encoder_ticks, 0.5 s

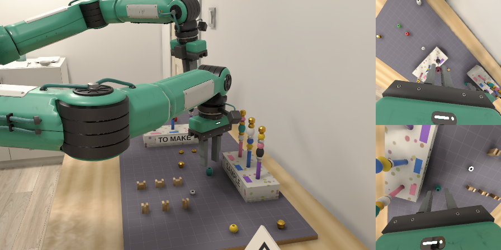R joints 88 21 -90 70 -91 89 -71, 711 -106 60, 0 0 -100, -86 -51 0, 32. L joints 110 24 -102 74 -80 90 -97, 715 147 216, 12 8 -99, 57 -83 0, 15. Torso joints 550. Base. Camera 497 -869 450, 19 92 -35, 98 -20 0
3052,2286,1027,2848,1009,3059,1240,32,3294,2318,886,2888,1133,3072,941,15,550,0,0,2048

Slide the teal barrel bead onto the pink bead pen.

3032,2283,1019,2841,997,3038,1236,32,3272,2320,879,2898,1117,3049,950,11,550,0,0,2048
